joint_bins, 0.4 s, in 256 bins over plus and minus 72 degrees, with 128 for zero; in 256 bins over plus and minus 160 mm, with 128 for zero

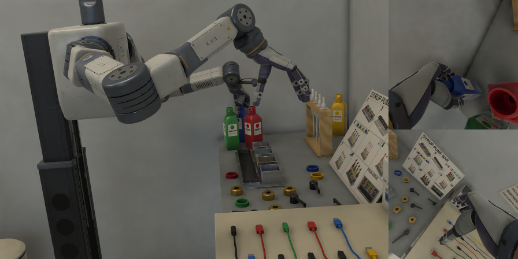R joints 73 62 -57 111 68 -80 35, 560 -280 352, 0 0 -100, 98 17 0, 96, tips 15 -12 123, 21 106 124, 4 106 125, -13 107 122, -28 104 102. L joints 18 50 -11 94 14 -95 62, 505 541 128, -15 9 -99, -49 -87 0, 67, tips 15 -6 124, 21 -88 125, 4 -88 125, -12 -89 122, -27 -87 110. Torso joints 736. Base. Camera 405 -1388 587, -6 96 -26, 100 3 -9

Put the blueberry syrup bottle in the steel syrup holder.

128 128 128 128 128 128 128 255 128 128 128 128 128 128 128 128 128 128 128 128 128 128 128 127 127 128 126 127 131 129 145 128 123 128 128 134 128 128 133 128 128 134 128 129 132 128 128 128 128 128
